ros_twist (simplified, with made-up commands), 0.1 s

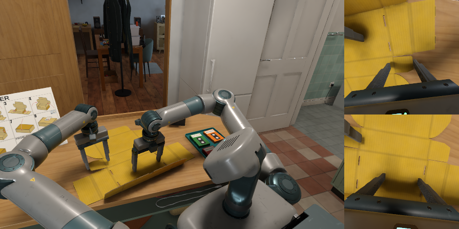R 548 17 917, 18 1 -98, 6 -100 0, 116. L 647 215 932, 1 -6 -100, -6 100 -6, 81. Base. Camera -177 358 1631, 73 -47 -49, -52 -85 5

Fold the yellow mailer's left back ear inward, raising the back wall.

right_twist: {linear: {x: 0.000, y: 0.000, z: 0.000}, angular: {x: 0.00, y: 0.00, z: 0.00}}
right_gripper: {position: 0.116}
left_twist: {linear: {x: 0.010, y: -0.058, z: 0.087}, angular: {x: 0.00, y: 0.00, z: 0.00}}
left_gripper: {position: 0.080}
cmd_vel: {linear: {x: 0.000, y: 0.000}, angular: {z: 0.00}}
